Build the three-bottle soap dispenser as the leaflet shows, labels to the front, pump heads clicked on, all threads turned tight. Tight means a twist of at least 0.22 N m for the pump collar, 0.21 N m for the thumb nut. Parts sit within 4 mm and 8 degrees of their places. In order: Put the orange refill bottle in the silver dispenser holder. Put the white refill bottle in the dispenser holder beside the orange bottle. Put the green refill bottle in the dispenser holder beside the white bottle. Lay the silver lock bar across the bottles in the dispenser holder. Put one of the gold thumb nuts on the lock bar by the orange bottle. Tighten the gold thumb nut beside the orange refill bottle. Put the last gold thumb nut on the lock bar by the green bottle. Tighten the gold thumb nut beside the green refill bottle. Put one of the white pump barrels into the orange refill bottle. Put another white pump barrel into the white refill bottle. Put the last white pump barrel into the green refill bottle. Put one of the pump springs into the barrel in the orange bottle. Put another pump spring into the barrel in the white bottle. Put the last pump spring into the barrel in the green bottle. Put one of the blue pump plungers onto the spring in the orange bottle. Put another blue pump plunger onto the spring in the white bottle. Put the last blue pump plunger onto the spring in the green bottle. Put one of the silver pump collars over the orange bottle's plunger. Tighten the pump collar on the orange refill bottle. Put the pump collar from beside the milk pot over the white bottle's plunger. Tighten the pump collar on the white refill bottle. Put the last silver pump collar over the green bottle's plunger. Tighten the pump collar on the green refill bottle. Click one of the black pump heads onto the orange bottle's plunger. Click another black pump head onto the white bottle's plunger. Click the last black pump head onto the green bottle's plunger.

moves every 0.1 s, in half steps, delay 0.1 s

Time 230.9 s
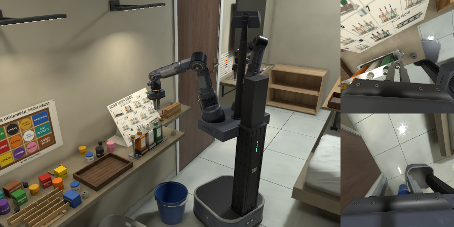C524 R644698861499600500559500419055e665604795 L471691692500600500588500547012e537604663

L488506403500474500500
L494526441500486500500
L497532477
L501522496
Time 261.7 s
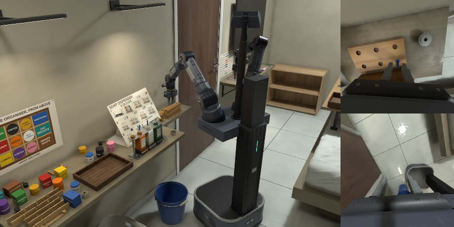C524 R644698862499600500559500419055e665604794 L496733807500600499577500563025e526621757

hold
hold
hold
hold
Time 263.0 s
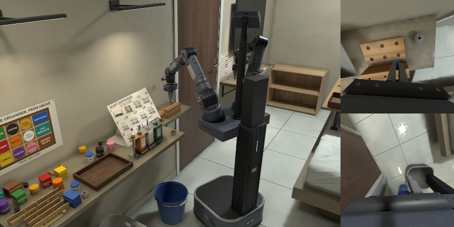C524 R645698862499600500559500419055e665604794 L495715804500600501577500564006e529612748

L475466378500482498500
L474472374500482500500
L473474371498482500500
L474476374498482500500
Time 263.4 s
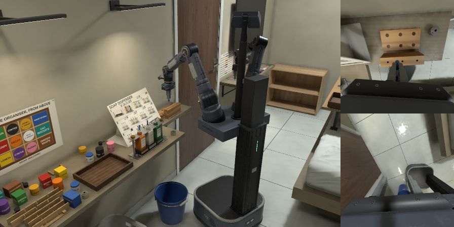C524 R644698862499600500559500419055e665604794 L491707781500600501569499573006e529602730

L473476369498482500500
L475474370500482500500
L475474372500482500500
L475474372498480500500
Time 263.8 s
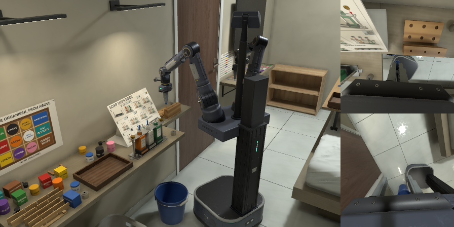C524 R644698862499600500559500419055e665604795 L486702756500600501559499581006e530597710

L473474371498480500500
L475474372498482500500
L474474374500482500500
L473474371498482500500
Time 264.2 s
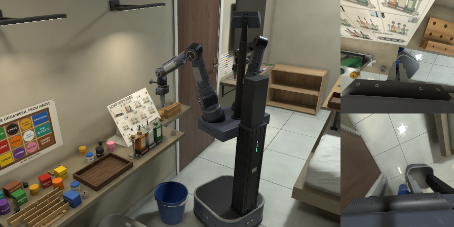C524 R644698862499600500559500419055e665604795 L480697730501600501548499588006e533597690

L474474374498482502500
L474474374498482502500
L473474371500482500500
L474476376500482500500e519508467
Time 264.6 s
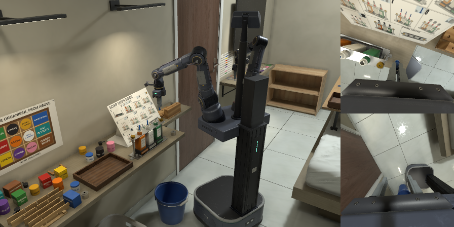C524 R644698862499600500559500419055e665604795 L475692704500600501536499593006e539599674

L475486380498482500500e510504482
L480500393498486500500
L486518432498492500500
L492530472500496502500
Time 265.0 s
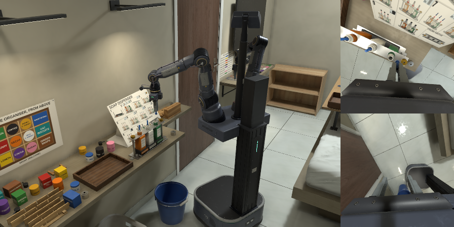C524 R644698862499600500559500419055e665604795 L471689680501600501525499597006e541600670

L497524493
L500510498
hold
hold
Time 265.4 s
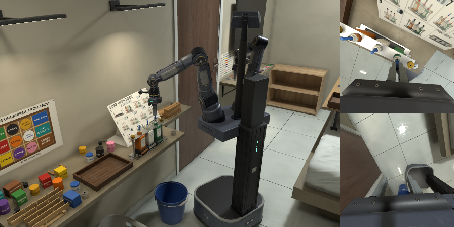C524 R644698862499600500559500419055e665604795 L469694676500600500523500597006e539599674

hold
hold
L502500500
L504500501
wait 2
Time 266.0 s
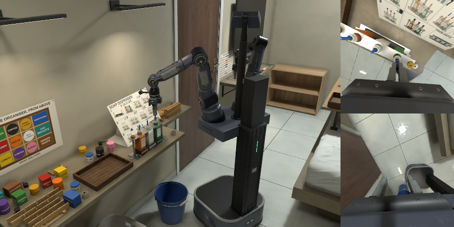C524 R644698862500600500559500419055e665604795 L470694676500600501523499597006e539599673

hold
hold
L498502500498500500500
L496506499
L498510500
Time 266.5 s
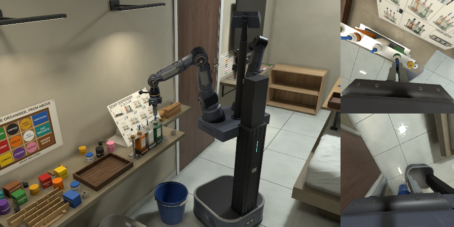C524 R644698862499600500559500419055e665604795 L470694676500600500523500597006e539599674

L500512500
L500512498
L500510498
L500510498500500502500e496500501
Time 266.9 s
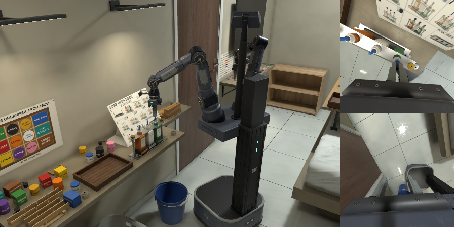C524 R644698862499600500559500419055e665604795 L469696677501600500523500597006e536598678

L500510498e499504487
L500510498e498506483
L500512498e495508485
L502510500
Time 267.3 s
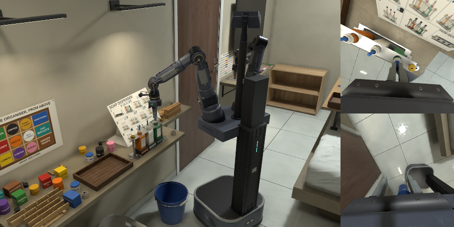C524 R644698862499600500559500419055e665604795 L469699676500600499523501597006e536599677

hold
hold
L500500498
hold
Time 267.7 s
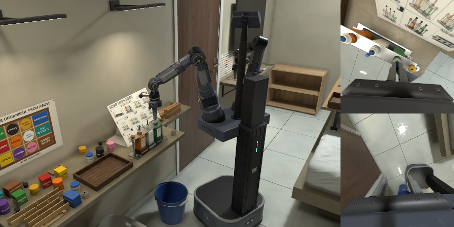C524 R644698862499600500559500419055e665604795 L469700677500600499523501597006e535599676

L500500498500500500513
hold
hold
hold
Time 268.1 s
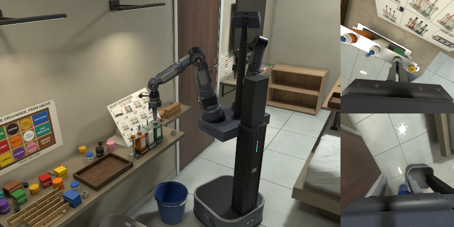C524 R644698862499600500559500419055e665604795 L469700677500600499523501597006e535599676

hold
hold
L502494498
L502478498e510496500
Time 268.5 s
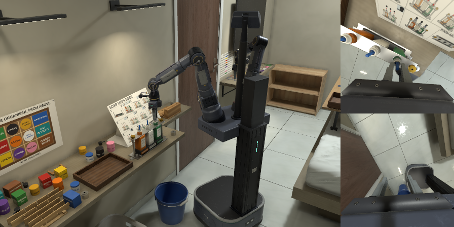C524 R644698862500600500559500419055e665604795 L469700677500600499523501597019e535599676

L502458500500500500535e522498484
L504434511500502500500e534506458
L508426530500506500500
L515450571500512500500
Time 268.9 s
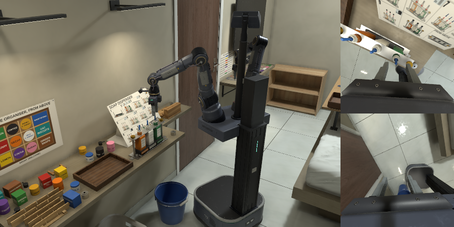C524 R644698862500600500559500419055e665604795 L469690678500600499524501597054e540599673

L521484609500518500500
L524508632500520498500
L524514632500520498500
L526516635502522498500
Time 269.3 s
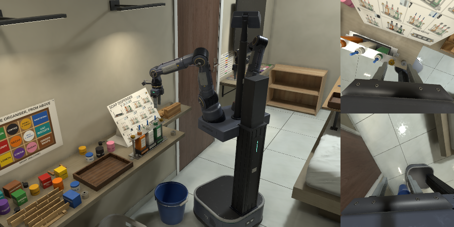C524 R644698862500600500559500419055e665604795 L473687700500600499535501594054e541600671

L528516633502522500500
L526516633502522500500
L528516635502522500500
L526516635502522500500
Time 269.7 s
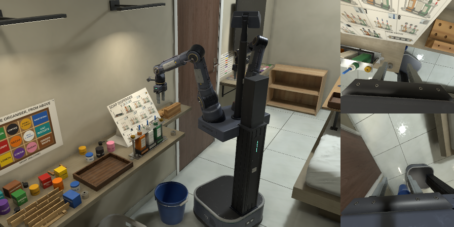C524 R644698862500600500559500419055e665604795 L478691728500600499549501587054e535597683

L525514630502522500500
L525514630502522500500
L526516633502522500500
L525516630500520498500e497514610
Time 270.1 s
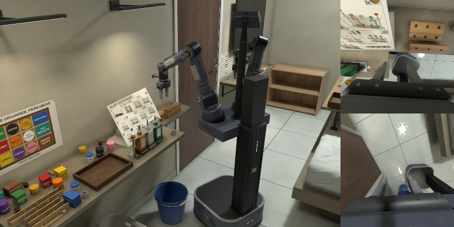C524 R644698862500600500559500419055e665604795 L484694755500600499562501578054e531597703

L524516634500522498500
L523514630502522500500
L524514632502522500500
L525514630502520500500
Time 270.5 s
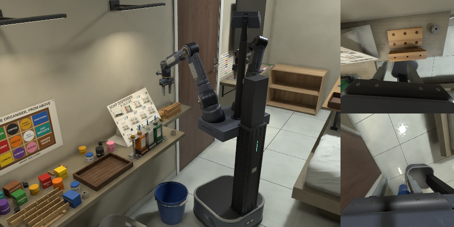C524 R644698862500600500559500419055e665604794 L488697782500600499573501568054e530601725

L526516633502522500500
L523516628502522500500
L522516632502522500500
L521518627502520500500
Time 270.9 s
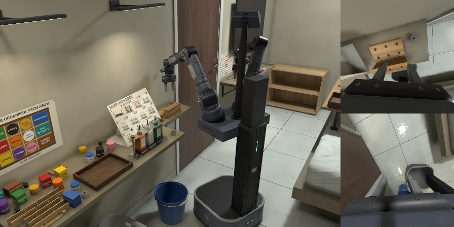C524 R644698862499600500559500419055e665604794 L494701810500600499583500556054e529610745

L522526617502518500500
L516550587502514500500
L507574551502508500500
L500588518502504500500
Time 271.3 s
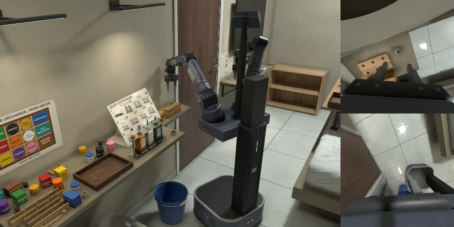C524 R645698862499600500559500419055e665604794 L498709832500600499589500546054e529626763

L499588504
L499572496
L499552496
L499528496
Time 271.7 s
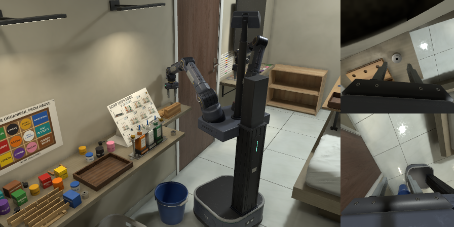C524 R644698862499600500559500419055e665604794 L498725833500600499589500545054e528634768

hold
hold
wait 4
L497498495
hold
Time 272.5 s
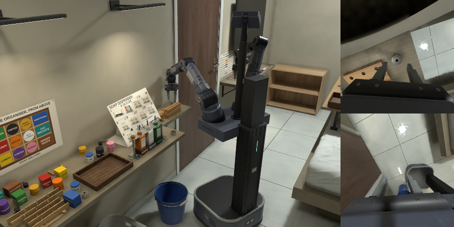C524 R645698862499600500559500419055e665604794 L498728833500600500589500545054e527635769

hold
hold
L500514498
L500532498
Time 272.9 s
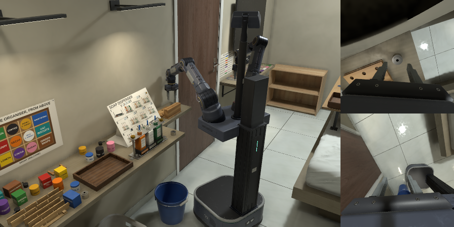C524 R644698862499600500559500419055e665604794 L497728833500600500589500545054e527635768

L500552498
L500558498
L500554498
L500542498502500500460
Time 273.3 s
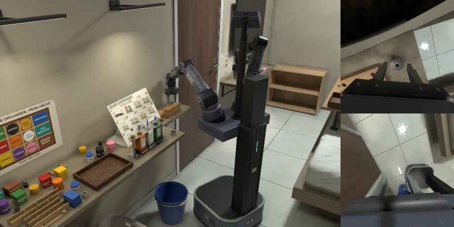C524 R644698862499600500559500419055e665604794 L497738833500600499589500545054e526640771

L500524498502500500460
L500508498500500500460
hold
L498498498500500500460
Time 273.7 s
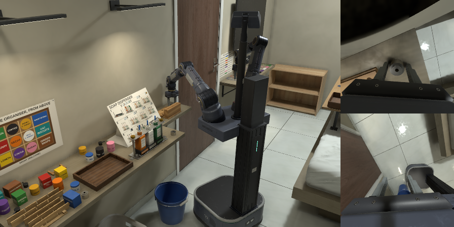C524 R645698862499600500559500419055e665604794 L498743833500600500589500545043e526643772

L499498496500500498463
L499496496
L500480498
L500460498
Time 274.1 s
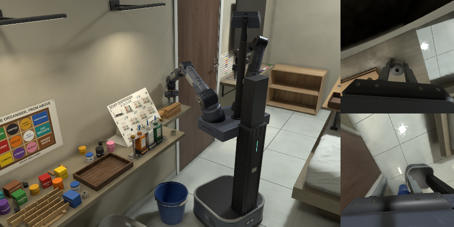C524 R644698862499600500559500419055e665604794 L497742833501600500589500545037e525643772

L500434498
L499416494
L496410483500492500500e515448477
L492414463500480500500e515442468
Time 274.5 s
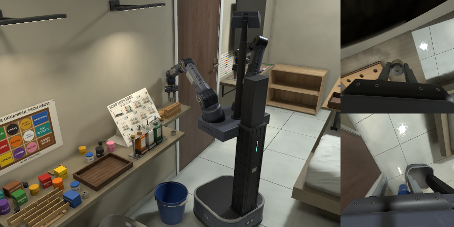C524 R644698862499600500559500419055e665604794 L497729833501600500589499545037e526637769

L482438431500460500500e508434455
L473458400500440500500
L466470382500430500500
L466472376498428500500
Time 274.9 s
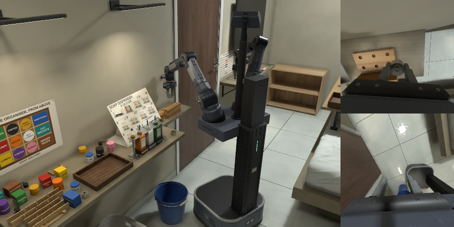C524 R645698862499600500559500419055e665604794 L493717818500600501570499571037e529622759

L465472370498424500500
L466474374498424500500
L466474374498424500500
L466472374498426500500
